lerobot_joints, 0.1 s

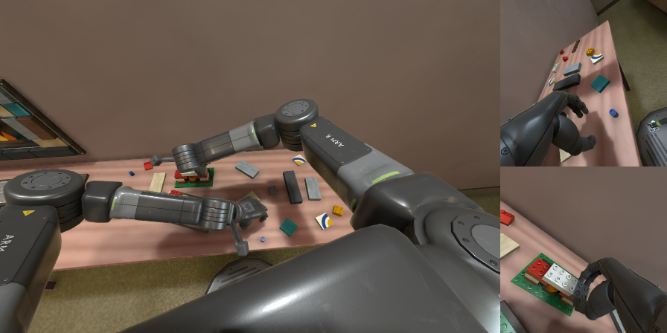R joints 76 7 -105 81 -139 78 -75, 508 15 83, -1 0 -100, 96 -29 -1, 26, tips 15 25 124, 24 66 124, 6 66 125, -10 43 56, -22 42 51. L joints 73 12 -117 112 33 -41 49, 249 -105 53, 0 0 -100, -21 98 0, 43, tips 15 -18 125, 24 -76 125, 7 -76 126, -10 -40 66, -22 -39 60. Torso joints 381. Base. Head -20 54. Camera 59 -25 664, 55 -20 -81, -34 -94 0
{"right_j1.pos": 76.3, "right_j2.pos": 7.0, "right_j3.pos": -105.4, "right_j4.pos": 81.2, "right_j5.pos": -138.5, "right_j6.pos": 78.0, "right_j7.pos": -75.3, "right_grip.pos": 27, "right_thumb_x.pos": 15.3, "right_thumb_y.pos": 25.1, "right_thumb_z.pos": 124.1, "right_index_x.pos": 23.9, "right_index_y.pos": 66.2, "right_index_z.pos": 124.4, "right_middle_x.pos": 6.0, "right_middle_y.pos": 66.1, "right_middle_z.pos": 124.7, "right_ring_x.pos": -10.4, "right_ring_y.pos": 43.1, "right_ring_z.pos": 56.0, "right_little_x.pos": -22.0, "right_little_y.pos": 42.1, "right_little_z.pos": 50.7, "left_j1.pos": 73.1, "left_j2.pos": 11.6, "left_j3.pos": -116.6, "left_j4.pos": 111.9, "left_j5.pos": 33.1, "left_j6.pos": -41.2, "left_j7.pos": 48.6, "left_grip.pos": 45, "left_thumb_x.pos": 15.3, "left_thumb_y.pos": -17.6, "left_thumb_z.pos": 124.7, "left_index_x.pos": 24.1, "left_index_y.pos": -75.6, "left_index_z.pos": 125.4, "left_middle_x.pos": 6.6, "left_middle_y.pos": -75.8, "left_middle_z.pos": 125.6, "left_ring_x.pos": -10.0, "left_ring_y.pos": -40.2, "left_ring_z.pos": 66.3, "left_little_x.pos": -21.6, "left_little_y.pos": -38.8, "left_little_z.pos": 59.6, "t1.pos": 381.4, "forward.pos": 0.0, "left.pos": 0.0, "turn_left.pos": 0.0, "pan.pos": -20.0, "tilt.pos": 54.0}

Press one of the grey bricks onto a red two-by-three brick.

{"right_j1.pos": 75.6, "right_j2.pos": 6.7, "right_j3.pos": -105.9, "right_j4.pos": 80.2, "right_j5.pos": -138.7, "right_j6.pos": 77.3, "right_j7.pos": -75.4, "right_grip.pos": 12, "right_thumb_x.pos": 17.1, "right_thumb_y.pos": 46.0, "right_thumb_z.pos": 117.8, "right_index_x.pos": 22.7, "right_index_y.pos": 57.2, "right_index_z.pos": 122.1, "right_middle_x.pos": 5.7, "right_middle_y.pos": 56.8, "right_middle_z.pos": 121.8, "right_ring_x.pos": -10.7, "right_ring_y.pos": 42.6, "right_ring_z.pos": 55.9, "right_little_x.pos": -21.2, "right_little_y.pos": 41.3, "right_little_z.pos": 51.2, "left_j1.pos": 73.2, "left_j2.pos": 11.6, "left_j3.pos": -116.6, "left_j4.pos": 111.9, "left_j5.pos": 33.2, "left_j6.pos": -41.1, "left_j7.pos": 48.5, "left_grip.pos": 45, "left_thumb_x.pos": 15.5, "left_thumb_y.pos": -17.7, "left_thumb_z.pos": 124.7, "left_index_x.pos": 24.0, "left_index_y.pos": -75.7, "left_index_z.pos": 125.4, "left_middle_x.pos": 6.6, "left_middle_y.pos": -75.7, "left_middle_z.pos": 125.6, "left_ring_x.pos": -10.1, "left_ring_y.pos": -40.2, "left_ring_z.pos": 66.4, "left_little_x.pos": -21.4, "left_little_y.pos": -38.8, "left_little_z.pos": 59.6, "t1.pos": 381.1, "forward.pos": 0.0, "left.pos": -0.1, "turn_left.pos": 0.0, "pan.pos": -20.0, "tilt.pos": 54.0}
